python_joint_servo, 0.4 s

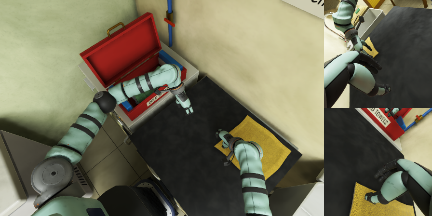R joints 83 29 -76 53 122 -56 -23, 624 -21 896, 2 -1 -100, 37 93 -1, 38, tips 12 14 105, 18 64 105, 4 65 105. L joints 69 48 -44 66 133 -97 -32, 581 195 975, 0 0 -100, -4 100 0, 38, tips 12 -14 104, 18 -65 105, 3 -65 105. Torso joints 252. Base. Camera 322 -23 1693, 24 37 -90, 75 -66 -7
right.servo_j([1.452, 0.504, -1.331, 0.927, 2.124, -0.970, -0.407])
right.gripper.move(0.038)
right.move_thumb(0.012, 0.014, 0.105)
right.move_index(0.018, 0.064, 0.105)
right.move_middle(0.004, 0.065, 0.105)
left.servo_j([1.210, 0.840, -0.761, 1.152, 2.320, -1.702, -0.562])
left.gripper.move(0.038)
left.move_thumb(0.012, -0.014, 0.104)
left.move_index(0.018, -0.065, 0.105)
left.move_middle(0.003, -0.065, 0.105)
torso.move(0.252)
base.move(0.000, 0.000, 0.000)

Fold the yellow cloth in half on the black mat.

right.servo_j([1.414, 0.467, -1.347, 0.885, 2.078, -0.911, -0.378])
right.move_thumb(0.013, 0.014, 0.105)
left.gripper.move(0.037)
left.move_thumb(0.013, -0.014, 0.104)
